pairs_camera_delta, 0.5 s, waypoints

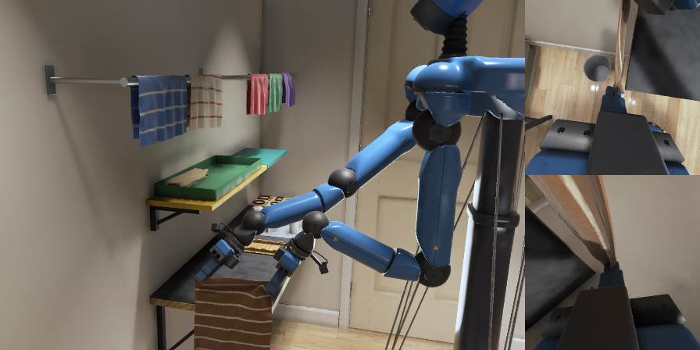R -179 302 1378, -70 71 -12, -21 -36 -91, 2. L 27 317 1324, -53 81 24, 27 -11 96, 2. Base. Camera 1468, 2 -98 -22

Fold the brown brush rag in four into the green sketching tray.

R: position x=+3 y=+20 z=+54 rotation rx=+0.0 ry=+0.0 rz=-0.2 grip=-2 | L: position x=+4 y=+20 z=+50 rotation rx=+1.1 ry=-0.1 rz=-1.2 grip=-2 | base forward=-1 left=+0 turn_left=+0.0
